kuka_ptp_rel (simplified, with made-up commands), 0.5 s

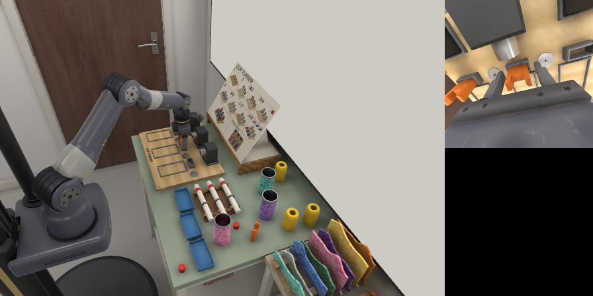R joints -33 59 59 0 63 33, 544 319 53, -1 -1 -100, 0 -100 1, 64. Torso joints 538. Base. Camera 260 -776 977, 31 70 -65, 93 -37 5

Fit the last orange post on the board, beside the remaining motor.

PTP_REL {A1 3.02, A2 -6.80, A3 1.15, A4 -0.03, A5 5.55, A6 -0.43}
